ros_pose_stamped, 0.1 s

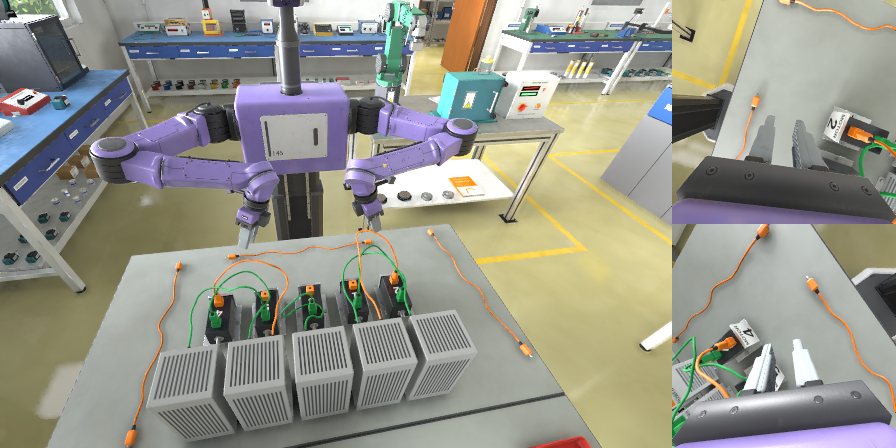R 350 -174 155, 12 -32 -94, -87 43 -26, 27. L 337 217 156, -5 30 -95, 98 17 1, 27. Base. Camera 1016 -43 787, -73 15 -66, 18 98 2
right_pose: {position: {x: 0.3499, y: -0.1742, z: 0.1552}, orientation: {x: 0.506, y: -0.844, z: 0.172, w: 0.034}}
right_gripper: {position: 0.0267}
left_pose: {position: {x: 0.3373, y: 0.2167, z: 0.1560}, orientation: {x: -0.635, y: -0.757, z: -0.101, w: 0.115}}
left_gripper: {position: 0.0267}
base: {forward: 0.0000, left: 0.0000, turn_left: 0.000}

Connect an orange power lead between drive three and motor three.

right_pose: {position: {x: 0.3136, y: -0.1877, z: 0.1085}, orientation: {x: 0.583, y: -0.781, z: 0.190, w: 0.118}}
left_pose: {position: {x: 0.3076, y: 0.2018, z: 0.1086}, orientation: {x: -0.653, y: -0.723, z: -0.153, w: 0.164}}
